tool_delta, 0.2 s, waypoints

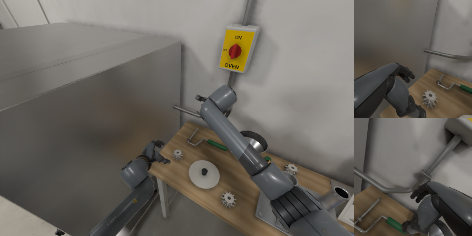R 192 452 543, -3 99 10, 54 -7 84, 62, tips 17 8 124, 27 86 125, 6 86 125, -16 87 121. L -61 571 431, 59 72 37, 41 13 -90, 79, tips 17 1 123, 28 -94 125, 6 -95 125, -13 -40 67. Base. Camera 669, 0 64 77, 100 0 0

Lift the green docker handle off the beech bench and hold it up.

R497500499500500500499t500500500i500500500m500500500r500500500 L502502500500500500501t500500500i500500500m500500500r500500500 B500500499
